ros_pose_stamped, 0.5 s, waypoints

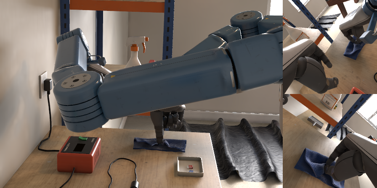R 660 74 31, 7 -9 -99, 64 -76 12, 0, tips 22 59 175, 23 81 177, 10 64 89, -14 61 79, -31 59 72. L 771 245 133, 0 -1 -100, -26 97 0, 21, tips 22 -37 177, 21 -96 178, 9 -62 106, -14 -57 94, -30 -55 84. Camera -475 1171 589, 73 -64 -24, -66 -75 3
right_pose: {position: {x: 0.6596, y: 0.0742, z: 0.0307}, orientation: {x: 0.938, y: 0.341, z: 0.019, w: 0.056}}
right_gripper: {position: 0.0000}
right_thumb: {thumb_x: 0.0218, thumb_y: 0.0587, thumb_z: 0.1751}
right_index: {index_x: 0.0231, index_y: 0.0807, index_z: 0.1768}
right_middle: {middle_x: 0.0096, middle_y: 0.0636, middle_z: 0.0889}
right_ring: {ring_x: -0.0141, ring_y: 0.0610, ring_z: 0.0794}
right_little: {little_x: -0.0313, little_y: 0.0594, little_z: 0.0722}
left_pose: {position: {x: 0.7714, y: 0.2448, z: 0.1331}, orientation: {x: 0.131, y: -0.991, z: 0.003, w: 0.001}}
left_gripper: {position: 0.0206}
left_thumb: {thumb_x: 0.0218, thumb_y: -0.0372, thumb_z: 0.1769}
left_index: {index_x: 0.0215, index_y: -0.0964, index_z: 0.1782}
left_middle: {middle_x: 0.0093, middle_y: -0.0618, middle_z: 0.1055}
left_ring: {ring_x: -0.0139, ring_y: -0.0573, ring_z: 0.0937}
left_little: {little_x: -0.0301, little_y: -0.0552, little_z: 0.0843}

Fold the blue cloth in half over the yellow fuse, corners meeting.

right_pose: {position: {x: 0.6636, y: 0.0851, z: 0.0316}, orientation: {x: 0.938, y: 0.341, z: 0.019, w: 0.056}}
right_thumb: {thumb_x: 0.0226, thumb_y: 0.0697, thumb_z: 0.1712}
right_index: {index_x: 0.0248, index_y: 0.0699, index_z: 0.1729}
right_middle: {middle_x: 0.0096, middle_y: 0.0634, middle_z: 0.0888}
right_ring: {ring_x: -0.0143, ring_y: 0.0609, ring_z: 0.0795}
right_little: {little_x: -0.0303, little_y: 0.0586, little_z: 0.0730}
left_pose: {position: {x: 0.7716, y: 0.2449, z: 0.1330}, orientation: {x: 0.131, y: -0.991, z: 0.003, w: 0.001}}
left_gripper: {position: 0.0209}
left_thumb: {thumb_x: 0.0217, thumb_y: -0.0373, thumb_z: 0.1769}
left_index: {index_x: 0.0213, index_y: -0.0959, index_z: 0.1781}
left_middle: {middle_x: 0.0092, middle_y: -0.0620, middle_z: 0.1054}
left_ring: {ring_x: -0.0141, ring_y: -0.0572, ring_z: 0.0933}
left_little: {little_x: -0.0297, little_y: -0.0553, little_z: 0.0843}
